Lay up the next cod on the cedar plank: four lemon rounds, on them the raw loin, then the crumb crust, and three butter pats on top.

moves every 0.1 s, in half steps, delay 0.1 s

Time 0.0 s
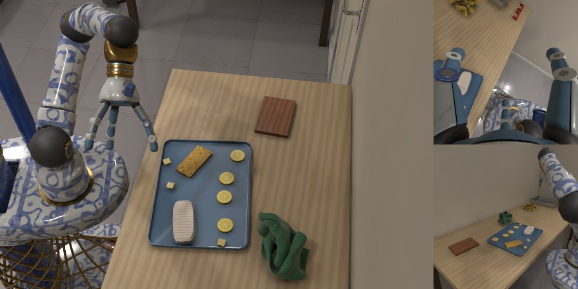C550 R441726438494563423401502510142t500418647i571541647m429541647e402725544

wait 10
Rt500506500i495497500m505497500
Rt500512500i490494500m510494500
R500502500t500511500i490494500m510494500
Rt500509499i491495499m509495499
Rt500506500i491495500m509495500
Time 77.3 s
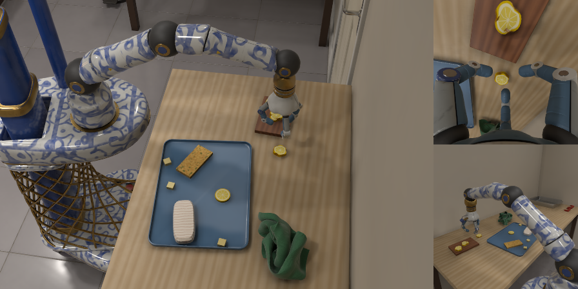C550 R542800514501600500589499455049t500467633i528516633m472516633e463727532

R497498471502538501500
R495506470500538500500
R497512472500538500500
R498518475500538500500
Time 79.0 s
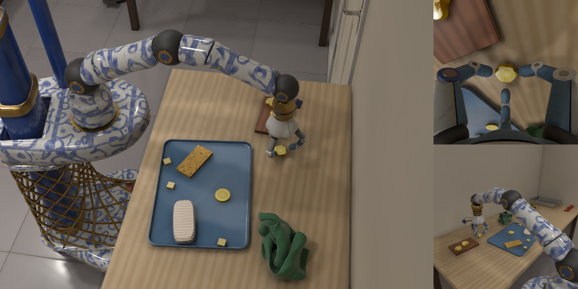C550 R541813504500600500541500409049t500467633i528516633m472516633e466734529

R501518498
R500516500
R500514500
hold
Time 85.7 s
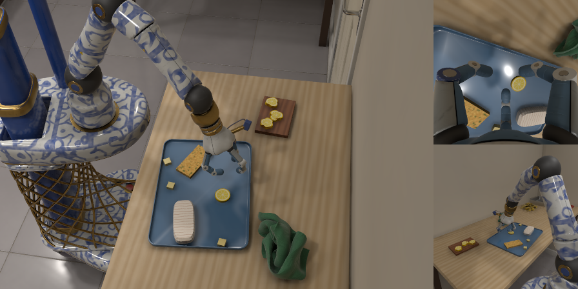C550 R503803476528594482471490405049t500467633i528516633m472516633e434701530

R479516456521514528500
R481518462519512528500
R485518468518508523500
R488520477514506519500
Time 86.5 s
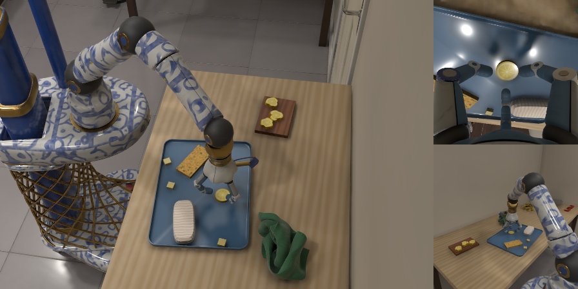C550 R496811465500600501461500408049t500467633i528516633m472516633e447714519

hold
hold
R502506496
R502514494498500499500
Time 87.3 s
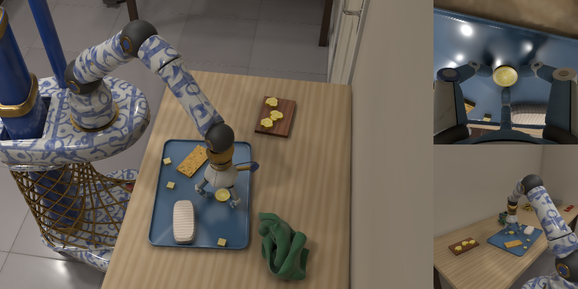C550 R497815464500600500461500408049t500467633i528516633m472516633e448716518

R508502532
R512500544
R517500557
R520500565
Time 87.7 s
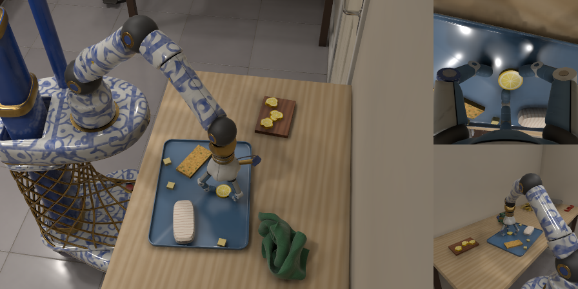C550 R500815473500600499461500408049t500467633i528516633m472516633e448714523

R520500570e496486529
R520500571
R519500567
R518500560
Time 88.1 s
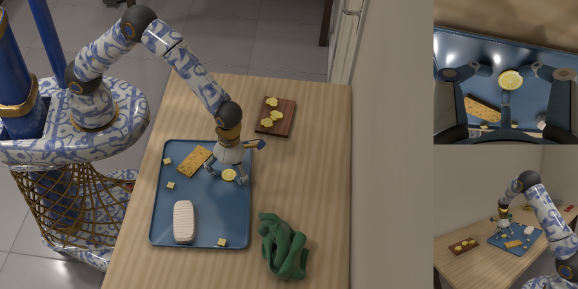C550 R504815487500600499461499408049t500467633i528516633m472516633e448711530

R515498547
R510500537
R507504520
R501508507
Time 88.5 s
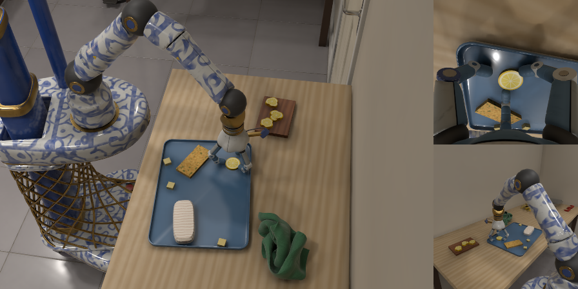C550 R506816495500600499461499408049t500467633i528516633m472516633e448710534

R500506500
hold
Ri500501500
Rm499500501
hold
R498502495
R498500490i500500501
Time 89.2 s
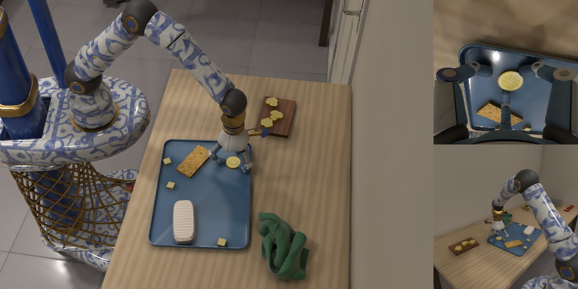C550 R506816495500600499461500408049t500468633i528516633m472516632e448710533

R497502488t500500501m499500502
R496504490
R497506492
hold
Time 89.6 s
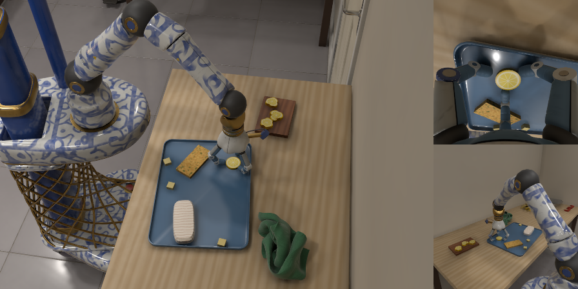C550 R506816494500600500461500408048t500468633i528516633m472514633e448710533

Ri500501501m499503502
hold
Rt500502500i498500500m503500501
Rt500508499i493497499m505499500
R500508500t500510500i491495500m505498500
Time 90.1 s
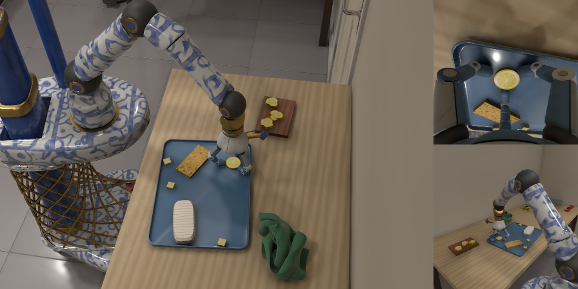C550 R506816493500600499461500408043t500471633i526515633m474514633e448711532

R500510500t500507500i495497500m505498500
Rt500505500i498499500
Rt500499500i500499500m505498500
Rt500501498i496497498m504498498
R500508500t500507496i489493494m510494495
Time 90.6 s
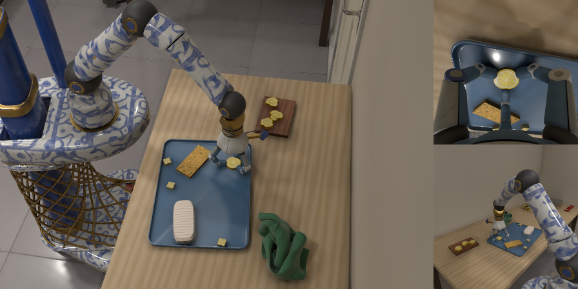C550 R506816493500600499461500408037t500475633i523514633m477513632e448711532

Rt500512493i482490489m516491490
Rt500513494i482490489m517491490
hold
Ri485491491m515492492
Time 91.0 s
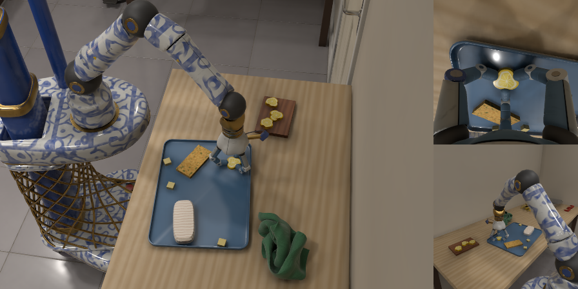C550 R506816493500600499461500408027t500479630i518510630m481510630e448711532

Rt500511495
R500500500i485491492
R500492500
R505482504t500510495i488493494m512494494
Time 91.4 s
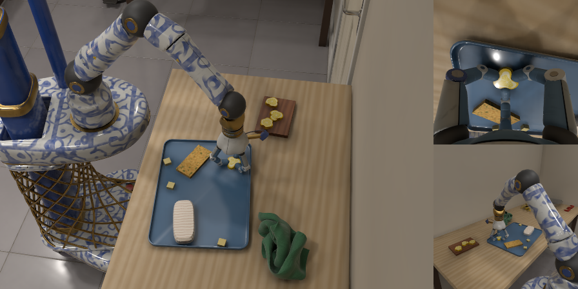C550 R506816493500600499461500408022t500480631i516509629m483509629e448710532

R512474512500498500500t500508496i491495496m509495496
R528472525500496500500t500502501i497499501m503499501
R545470538500494500500t500490506i512507508m490506508
R556478548
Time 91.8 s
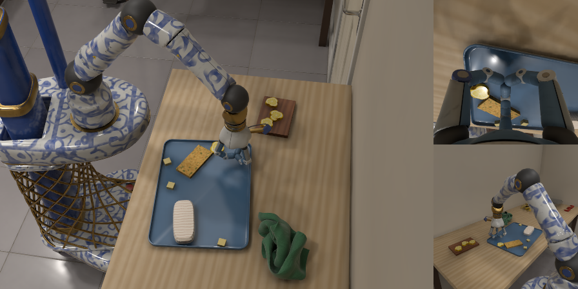C550 R510810497500600499463500407005t500488628i508504627m491505627e448710535

R540488534
Rm497502501
Ri501501500
hold
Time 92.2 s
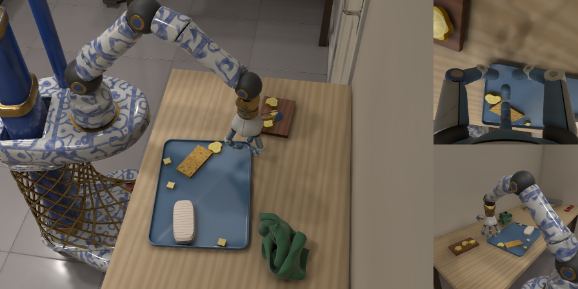C550 R516808502500600499464499407026t500478633i518510633m482510633e450712537

hold
R487490499500496500500t500497500i503502500m496502500
R475484498500492500500t500491500i508505500m492505500
R465484496500484500500t500490501i509505501m491505501
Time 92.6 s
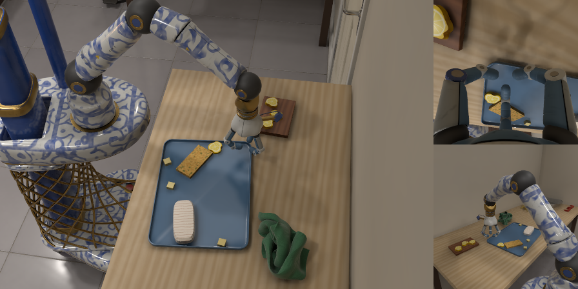C550 R515807502500600499466500406031t500476633i520511633m480512633e448710537

R460490496500478500500
R458496495500472500500t500497500
R457500495499468502500
R455506494499466502500i501501500
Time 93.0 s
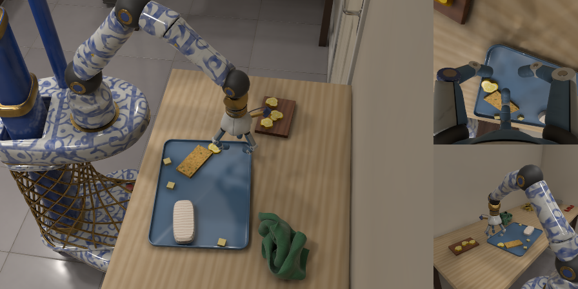C550 R506805501501600499482500402048t500468633i527516633m472516633e441705536

R457512495502466501500
R460516496502468501500
R467522497499472502500
R475526498500476500500
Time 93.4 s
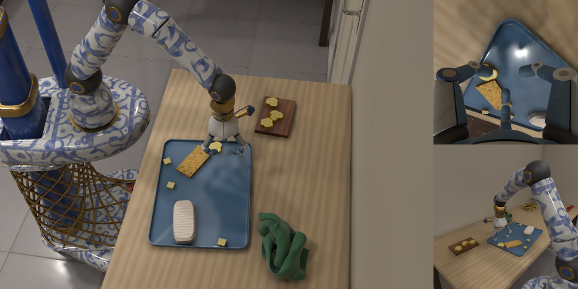C550 R498808500500600500506500400049t500468633i528516633m472516633e437702535

R481528498500482500500
R488526497500488500500
R496520498500492500500
R503512497
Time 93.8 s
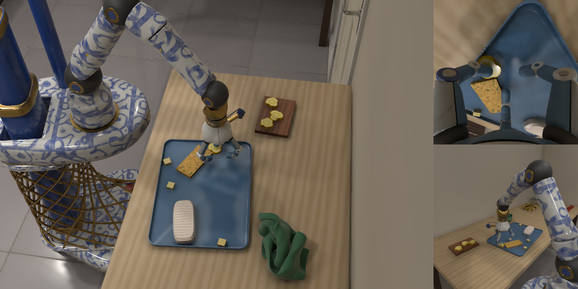C550 R494814500500600500518500402049t500468633i528516633m472516633e437703533

R511504494
R517500490
R520500484
R519500480
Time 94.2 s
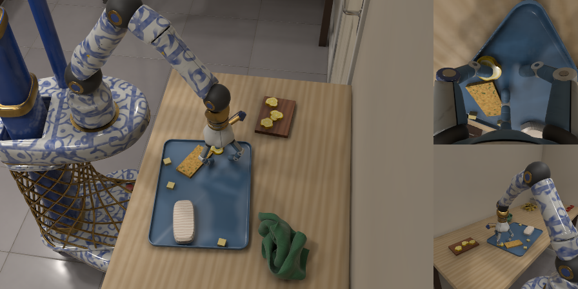C550 R497814498500600500519500402049t500468633i528516633m472516633e440705532

R521500476t500499501
R521502472
R518500468
R516500468t500500501
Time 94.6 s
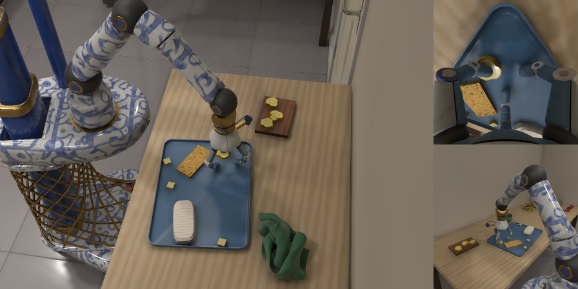C550 R501814493500600500519500402049t500467633i528516633m472516633e443708529

R513502469
R510502472
R507500473
R505502478
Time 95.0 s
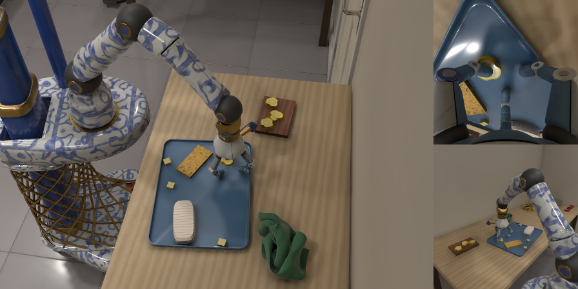C550 R503814487500600500519500402049t500468633i528516633m472516633e445710526

R503500484
R501496492
R502492496
R502482501500504500500
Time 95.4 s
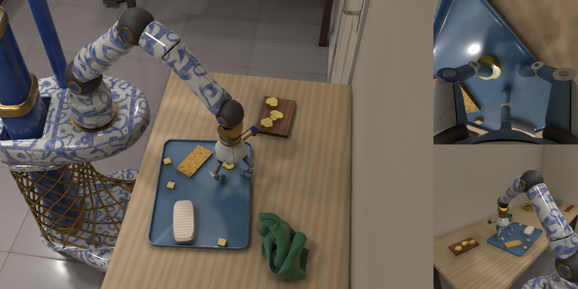C550 R504814484500600500519500402049t500467634i528516633m472516633e446711525

R501474503500510500500
R498472504500518500500
R498474504500524500500
R499474506500528500500
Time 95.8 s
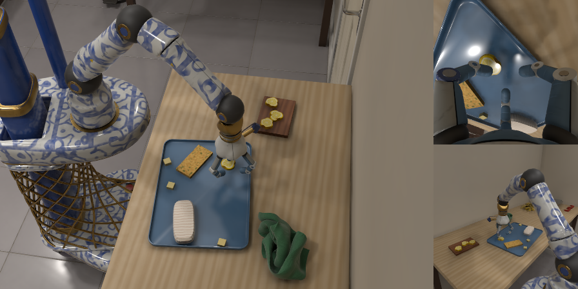C550 R504809484500600500510500400049t500467634i528516633m472516633e444709527

R499474508500532500500
R497476512499536502500
R496482516499536502500
R498490521500536500500
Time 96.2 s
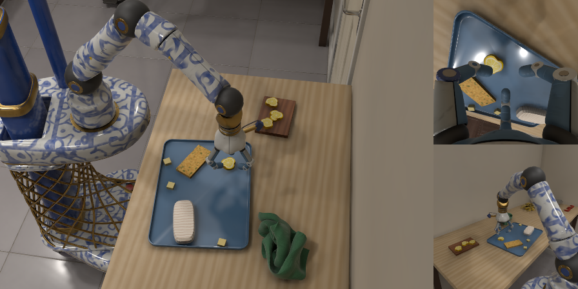C550 R504804486500600500486500401049t500467634i528516633m472516633e443707530

R497500523500536500500
R496514520502536501500
R497520516502534501500
R498524510500532500500
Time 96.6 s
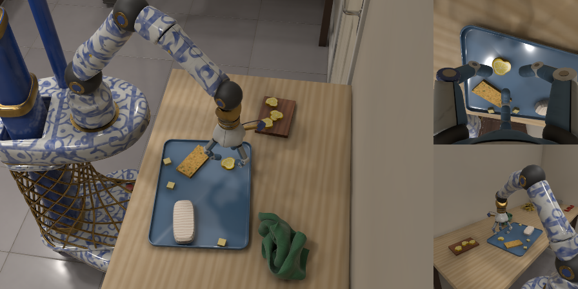C550 R503805491500600500461500408049t500467634i528516633m472516633e443707533

R499524506500528500500
R498524504500520500500
R499522502500514500500
R499514502500508500500
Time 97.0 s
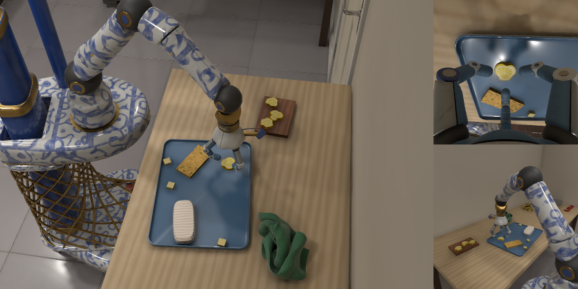C550 R503810492500600500445500417049t500467634i528516633m472516633e445708534

hold
hold
hold
R496506500500498500500
R494512499498496499500
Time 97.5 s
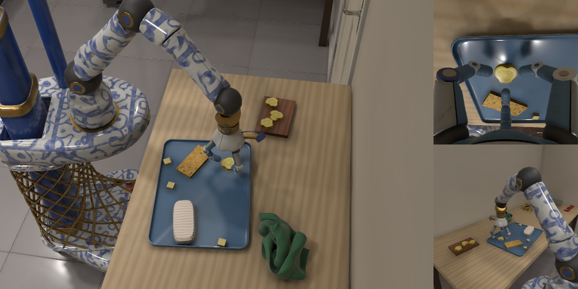C550 R502811492500600500443500418049t500467634i528516633m472516633e446708534

R496518500
R497518501
R500516500
R500512500
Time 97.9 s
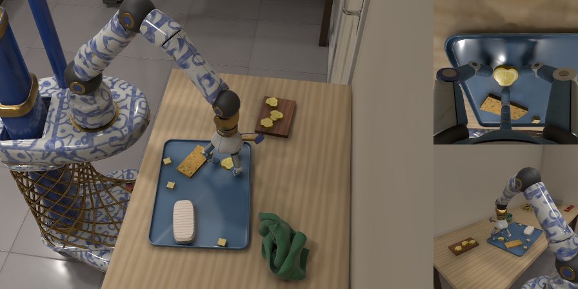C550 R502815492500600499444499417049t500467634i528516633m472516633e446709534

R500506500
Rt500500499
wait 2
Rt500505500i496498500m504498500
R500500500
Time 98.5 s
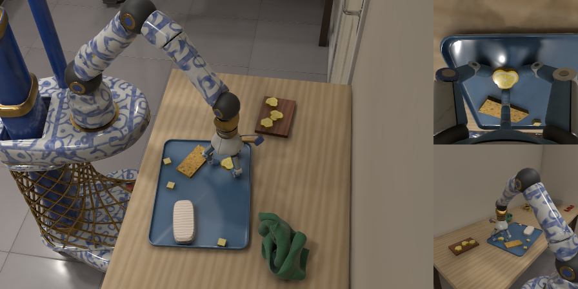C550 R501816492500600499444499417048t500468633i528516633m472516633e447709534

Rm505497500
Rt500502500i495497500m504498500
R500502500t500504498i496498498m503498498
Rt500510496i490494494m510494494
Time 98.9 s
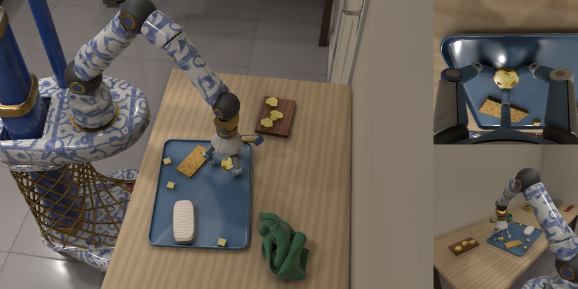C550 R501816492500600499444499417039t500472633i524514633m476514633e447709534

Rt500514493i484491489m516491489
Rt500514493i483490489m517490489
Ri485491491m515492491
Rt500510495i488493494m512493494
